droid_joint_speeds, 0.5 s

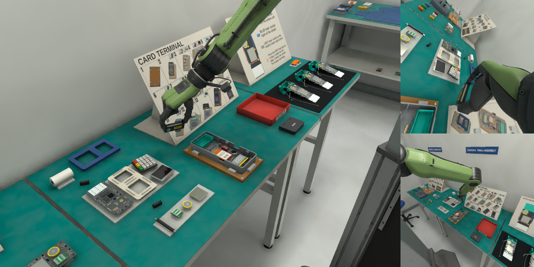R joints -43 67 91 -12 59, 320 -532 930, 8 -22 -97, 100 1 8, 41, tips 14 8 125, 15 83 125, 6 45 63, -10 43 55. Torso joints 890. Base. Camera 652 197 1443, -41 -71 -57, -87 50 0

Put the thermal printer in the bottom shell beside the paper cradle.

[-0.40, 0.12, -0.05, 0.63, -0.17, 0.73, 0.002, 0.002, -0.001, 0.000, 0.000, 0.000, 0.000, 0.000, 0.000, 0.000, 0.000, 0.000, -0.002, 0.000, 0.000, 0.000]
